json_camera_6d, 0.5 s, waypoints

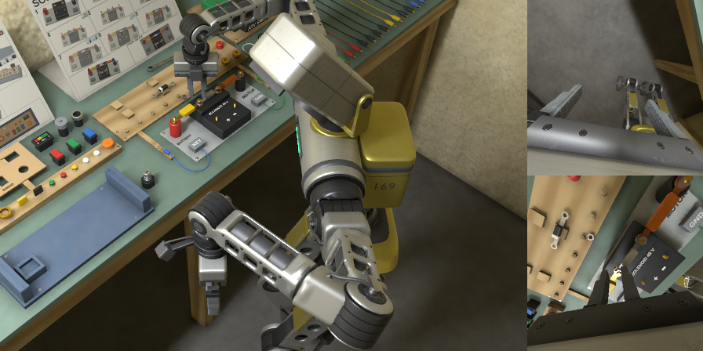R -176 -223 1916, -4 65 76, 100 -1 6, 21. L -93 199 1350, -4 64 76, -5 -77 64, 110. Base. Camera 2279, 4 -64 -76
{"right": {"position": [-0.176, -0.223, 1.916], "rotation": [-0.046, -0.762, 0.646, 0.998, -0.007, 0.062], "gripper": 0.021}, "left": {"position": [-0.093, 0.199, 1.350], "rotation": [-0.998, 0.014, -0.060, -0.050, -0.766, 0.641], "gripper": 0.110}, "base": [0.000, 0.000, 0.000]}

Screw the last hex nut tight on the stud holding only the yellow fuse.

{"right": {"position": [-0.206, -0.244, 1.955], "rotation": [-0.842, -0.434, 0.320, 0.538, -0.628, 0.563], "gripper": 0.021}, "left": {"position": [-0.093, 0.198, 1.350], "rotation": [-0.998, 0.014, -0.060, -0.050, -0.766, 0.641], "gripper": 0.110}, "base": [0.000, 0.000, 0.000]}
